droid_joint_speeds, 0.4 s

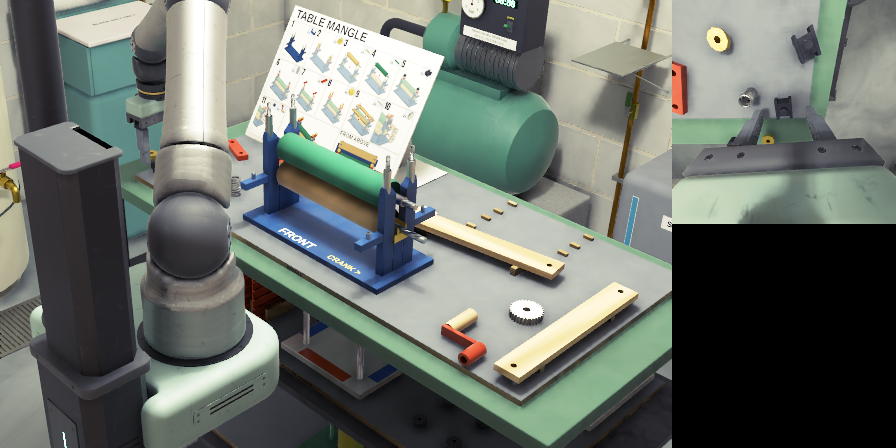R joints -46 46 21 82 -19 55 157, 352 520 56, 0 0 -100, -100 -8 0, 61. Torso joints 526. Base. Camera -645 -963 904, 62 61 -50, 71 -70 2

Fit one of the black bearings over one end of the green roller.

[0.00, 0.02, -0.01, 0.00, -0.01, -0.02, -0.02, 0.44, 0.000, 0.000, 0.000, 0.000]
